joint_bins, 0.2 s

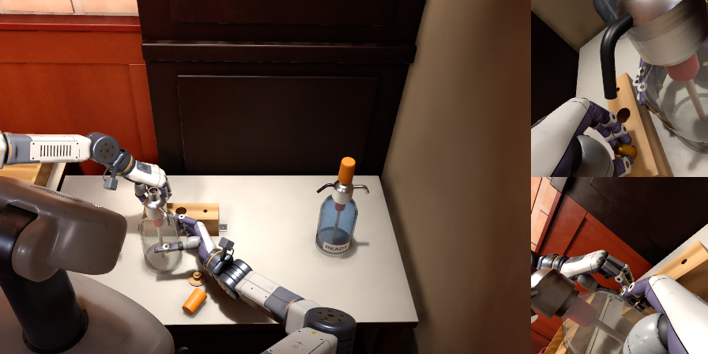R joints 58 14 -99 73 -132 -25 -77, 513 187 871, -34 94 0, 94 34 0, 89, tips 15 -8 124, 20 97 127, 4 96 126, -13 96 123, -28 104 102. L joints 93 56 -116 87 117 -34 -38, 590 273 857, 0 0 -100, -61 79 0, 10, tips 15 -34 124, 24 -59 125, 6 -59 125, -10 -41 57, -22 -40 52. Torso joints 675. Base. Camera -170 -382 1884, 66 30 -69, 44 -90 4

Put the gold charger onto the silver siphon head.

128 128 128 127 128 127 128 197 128 128 128 128 128 128 128 128 128 128 128 128 128 128 128 142 131 125 133 129 120 134 0 128 128 128 128 128 128 128 128 128 128 128 128 128 128 128 129 128 128 128
